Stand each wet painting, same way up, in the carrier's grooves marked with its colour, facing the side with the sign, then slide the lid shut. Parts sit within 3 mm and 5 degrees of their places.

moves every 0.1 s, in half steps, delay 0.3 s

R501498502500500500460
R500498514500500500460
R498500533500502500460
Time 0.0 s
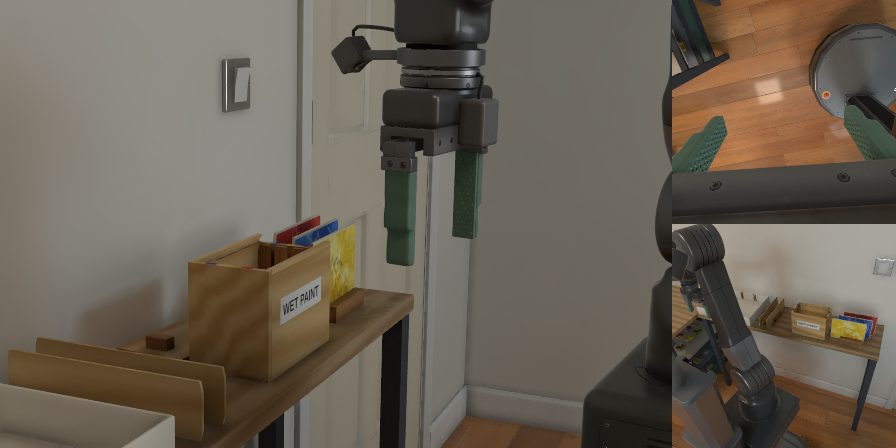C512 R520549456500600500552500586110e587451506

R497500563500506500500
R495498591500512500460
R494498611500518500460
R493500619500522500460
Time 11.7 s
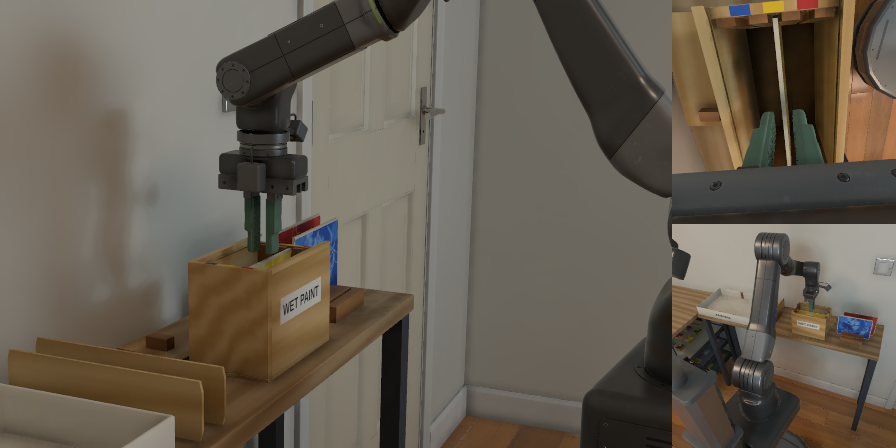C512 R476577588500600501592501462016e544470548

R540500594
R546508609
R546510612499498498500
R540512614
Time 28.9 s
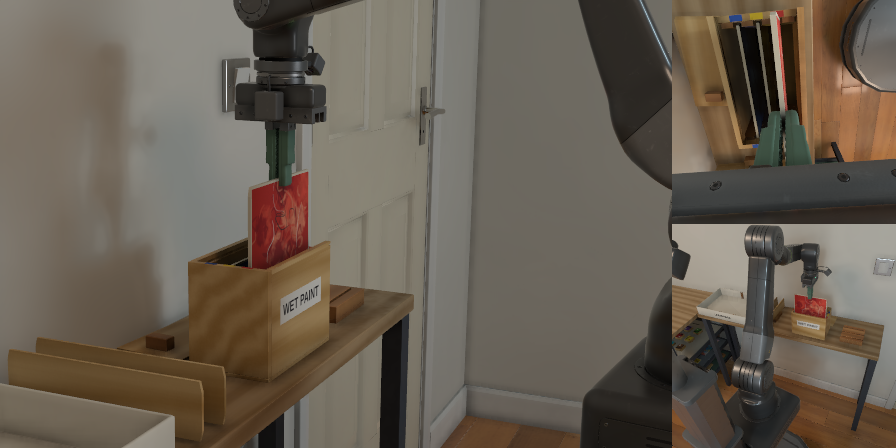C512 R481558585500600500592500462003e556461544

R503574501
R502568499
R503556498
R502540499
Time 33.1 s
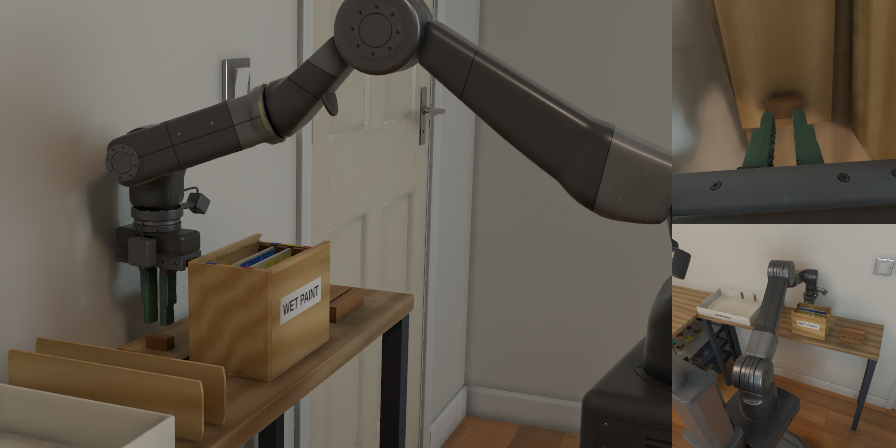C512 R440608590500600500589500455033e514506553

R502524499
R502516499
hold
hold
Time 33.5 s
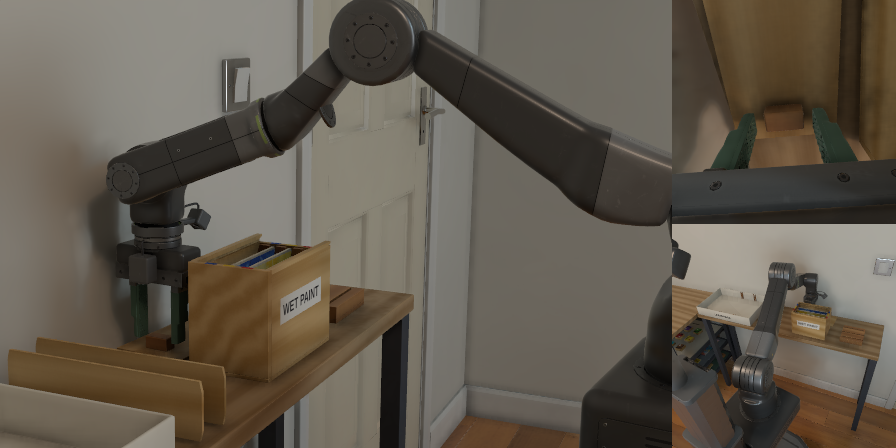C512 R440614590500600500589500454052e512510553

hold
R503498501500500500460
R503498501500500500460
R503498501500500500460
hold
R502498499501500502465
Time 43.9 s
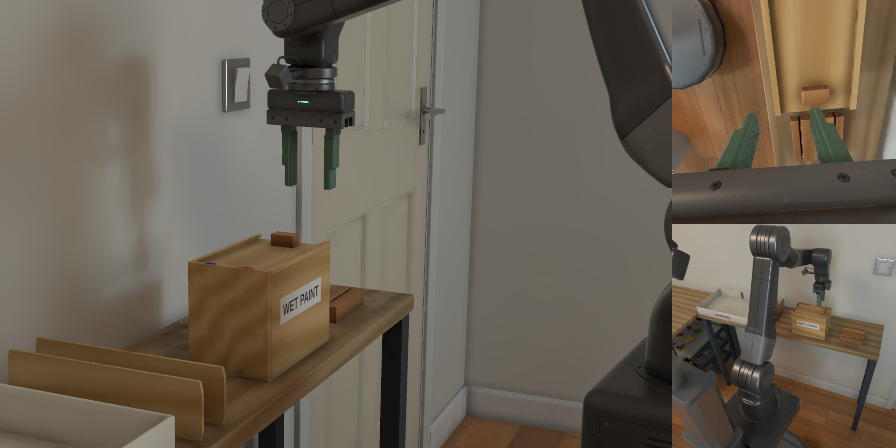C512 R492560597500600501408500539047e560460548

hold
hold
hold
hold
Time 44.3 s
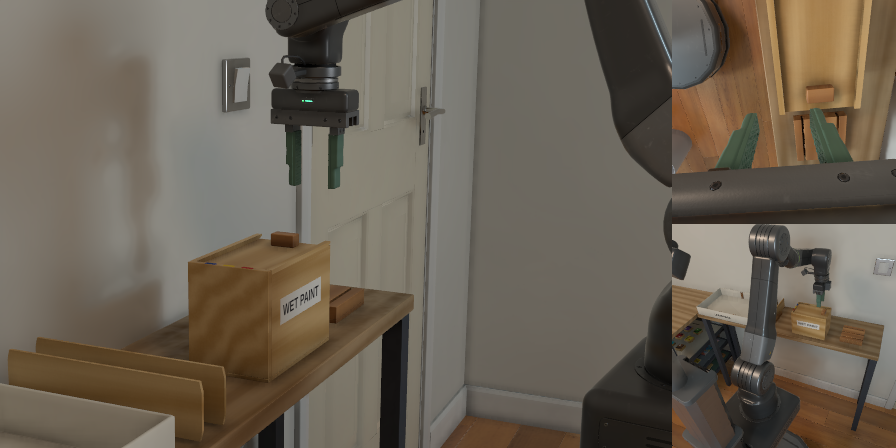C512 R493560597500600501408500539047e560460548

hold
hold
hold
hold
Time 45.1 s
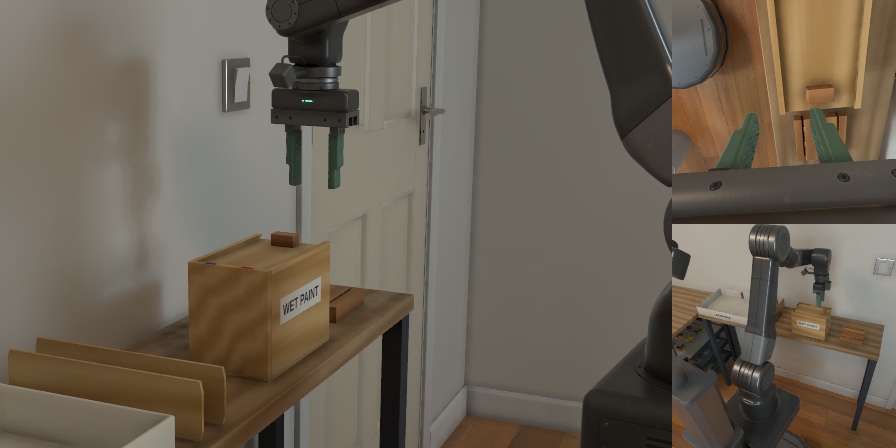C512 R493560597500600501408500539047e560460548

done
